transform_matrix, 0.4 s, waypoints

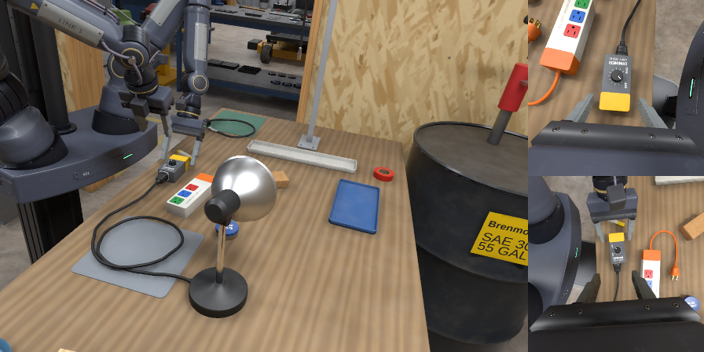R 331 20 170, -11 36 -93, 96 29 0, 56. L 299 140 30, 15 -48 -87, -96 -29 0, 80. Base. Camera 968 -618 551, -40 78 -49, 86 50 10
right matrix: -0.267 0.957 -0.112 0.331 0.887 0.290 0.360 0.020 0.377 -0.004 -0.926 0.170; gripper: 0.056
left matrix: 0.253 -0.956 0.148 0.299 -0.828 -0.293 -0.478 0.140 0.500 -0.001 -0.866 0.030; gripper: 0.080
base: 0.000 0.000 0.000

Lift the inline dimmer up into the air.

right matrix: -0.267 0.957 -0.112 0.331 0.887 0.290 0.360 0.020 0.377 -0.004 -0.926 0.171
left matrix: 0.252 -0.956 0.148 0.299 -0.828 -0.292 -0.479 0.140 0.501 -0.002 -0.865 0.029; gripper: 0.040
